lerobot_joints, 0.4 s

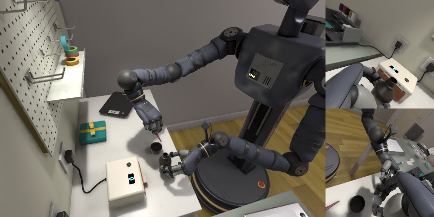R joints 62 17 -35 62 80 -104 -74, 591 -116 148, 0 0 -100, -32 95 0, 14, tips 16 34 123, 24 65 125, 5 62 124, -10 43 56, -22 42 51. L joints 18 12 -40 103 -22 -51 118, 604 11 81, 59 -68 -44, -75 -66 0, 40, tips 15 -20 124, 24 -75 125, 6 -75 125, -10 -42 56, -22 -42 51. Torso joints 632. Camera 860 344 690, -44 -64 -63, -83 55 3
{"right_j1.pos": 62.1, "right_j2.pos": 16.7, "right_j3.pos": -35.4, "right_j4.pos": 61.9, "right_j5.pos": 79.8, "right_j6.pos": -104.5, "right_j7.pos": -74.5, "right_grip.pos": 15, "right_thumb_x.pos": 15.7, "right_thumb_y.pos": 33.9, "right_thumb_z.pos": 123.1, "right_index_x.pos": 24.2, "right_index_y.pos": 64.6, "right_index_z.pos": 125.4, "right_middle_x.pos": 5.3, "right_middle_y.pos": 61.9, "right_middle_z.pos": 124.3, "right_ring_x.pos": -9.8, "right_ring_y.pos": 42.7, "right_ring_z.pos": 55.7, "right_little_x.pos": -21.8, "right_little_y.pos": 41.5, "right_little_z.pos": 50.6, "left_j1.pos": 17.7, "left_j2.pos": 12.3, "left_j3.pos": -40.1, "left_j4.pos": 102.6, "left_j5.pos": -22.0, "left_j6.pos": -51.3, "left_j7.pos": 117.9, "left_grip.pos": 42, "left_thumb_x.pos": 15.0, "left_thumb_y.pos": -19.9, "left_thumb_z.pos": 124.3, "left_index_x.pos": 24.1, "left_index_y.pos": -75.1, "left_index_z.pos": 125.3, "left_middle_x.pos": 5.9, "left_middle_y.pos": -75.1, "left_middle_z.pos": 125.2, "left_ring_x.pos": -10.4, "left_ring_y.pos": -42.3, "left_ring_z.pos": 56.1, "left_little_x.pos": -22.0, "left_little_y.pos": -42.1, "left_little_z.pos": 50.8, "t1.pos": 632.2}

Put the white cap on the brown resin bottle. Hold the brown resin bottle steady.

{"right_j1.pos": 72.4, "right_j2.pos": 8.5, "right_j3.pos": -50.5, "right_j4.pos": 49.6, "right_j5.pos": 89.5, "right_j6.pos": -99.5, "right_j7.pos": -79.8, "right_grip.pos": 0, "right_thumb_x.pos": 17.9, "right_thumb_y.pos": 52.9, "right_thumb_z.pos": 116.1, "right_index_x.pos": 21.4, "right_index_y.pos": 52.7, "right_index_z.pos": 121.4, "right_middle_x.pos": 6.3, "right_middle_y.pos": 54.8, "right_middle_z.pos": 121.4, "right_ring_x.pos": -9.9, "right_ring_y.pos": 42.9, "right_ring_z.pos": 55.4, "right_little_x.pos": -21.2, "right_little_y.pos": 40.7, "right_little_z.pos": 51.2, "left_j1.pos": 16.1, "left_j2.pos": 12.0, "left_j3.pos": -40.7, "left_j4.pos": 101.2, "left_j5.pos": -23.8, "left_j6.pos": -48.7, "left_j7.pos": 119.1, "left_grip.pos": 27, "left_thumb_x.pos": 18.1, "left_thumb_y.pos": -49.9, "left_thumb_z.pos": 115.2, "left_index_x.pos": 22.0, "left_index_y.pos": -59.5, "left_index_z.pos": 121.3, "left_middle_x.pos": 5.5, "left_middle_y.pos": -59.6, "left_middle_z.pos": 120.3, "left_ring_x.pos": -10.6, "left_ring_y.pos": -42.5, "left_ring_z.pos": 56.0, "left_little_x.pos": -21.6, "left_little_y.pos": -42.1, "left_little_z.pos": 50.7, "t1.pos": 631.8}
